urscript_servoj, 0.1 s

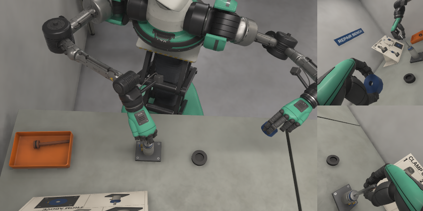R joints 109 23 -86 94 83 -64 27, 519 76 194, 2 0 -100, 68 73 1, 3, tips 16 36 124, 24 53 126, 7 53 125, -10 43 56, -22 42 51. L joints 149 129 -109 110 122 -71 -47, 373 465 216, 47 -33 -82, -68 45 -58, 41, tips 14 -18 124, 23 -74 125, 6 -73 125, -10 -43 56, -22 -42 51. Torso joints 230. Base. Camera 881 222 1163, -44 -13 -89, -31 95 1
servoj([1.8963, 0.4053, -1.5007, 1.6373, 1.4522, -1.1152, 0.4778]) # right
rq_move(248) # right
set_thumb([0.016, 0.036, 0.124]) # right
set_index([0.024, 0.053, 0.126]) # right
set_middle([0.007, 0.053, 0.125]) # right
set_ring([-0.010, 0.043, 0.056]) # right
set_little([-0.022, 0.042, 0.051]) # right
servoj([2.6002, 2.2437, -1.9010, 1.9174, 2.1307, -1.2423, -0.8131]) # left
rq_move(147) # left
set_thumb([0.014, -0.018, 0.124]) # left
set_index([0.023, -0.074, 0.125]) # left
set_middle([0.006, -0.073, 0.125]) # left
set_ring([-0.010, -0.043, 0.056]) # left
set_little([-0.022, -0.042, 0.051]) # left
set_torso([0.230])
set_base([0.000, 0.000, 0.0000])

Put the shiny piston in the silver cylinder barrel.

servoj([1.8875, 0.4102, -1.5055, 1.6478, 1.4413, -1.1079, 0.4843]) # right
rq_move(255) # right
set_thumb([0.016, 0.046, 0.122]) # right
set_index([0.022, 0.046, 0.122]) # right
set_middle([0.006, 0.049, 0.123]) # right
set_ring([-0.010, 0.042, 0.056]) # right
servoj([2.5999, 2.2439, -1.9002, 1.9182, 2.1306, -1.2424, -0.8125]) # left
rq_move(187) # left
set_thumb([0.020, -0.063, 0.106]) # left
set_index([0.020, -0.049, 0.117]) # left
set_middle([0.006, -0.052, 0.117]) # left
set_base([0.000, 0.000, -0.0002])
